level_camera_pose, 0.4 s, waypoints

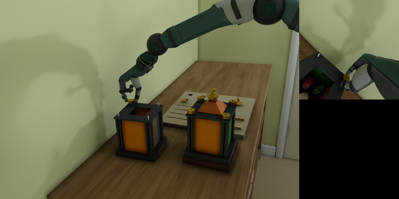R -96 398 970, 0 100 0, -94 0 35, 13, tips 16 27 125, 15 65 126, 7 44 70. Base. Camera 1353, -2 38 92, 100 6 0
R476599493500600500406500535013t500500500i500500500m500500500 B500500500

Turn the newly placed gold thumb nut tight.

R476599493500600500406500535007t483505500i516495500m500500499
